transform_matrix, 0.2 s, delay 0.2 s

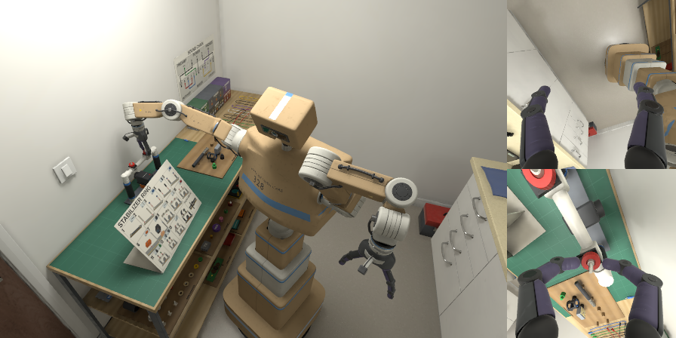R 234 -745 203, 0 0 -100, -12 -99 0, 30, tips 0 -24 130, 0 23 130. L 223 454 385, 0 0 -100, 0 -100 0, 126, tips 0 75 146, 0 -74 147. Base. Camera 772 525 1164, -56 -52 -65, -68 73 1
right matrix: 0.993 -0.116 -0.002 0.234 -0.116 -0.993 0.005 -0.745 -0.003 -0.005 -1.000 0.203; gripper: 0.030; thumb: 0.000 -0.024 0.130; index: 0.000 0.023 0.130
left matrix: 1.000 0.000 -0.002 0.223 0.000 -1.000 0.000 0.454 -0.002 0.000 -1.000 0.385; gripper: 0.126; thumb: 0.000 0.075 0.146; index: 0.000 -0.074 0.147
base: 0.000 0.000 0.000

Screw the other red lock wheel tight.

right matrix: 0.812 0.584 -0.001 0.234 0.584 -0.812 0.001 -0.746 0.000 -0.001 -1.000 0.203
left matrix: 1.000 0.000 -0.002 0.222 0.000 -1.000 -0.001 0.454 -0.002 0.001 -1.000 0.385
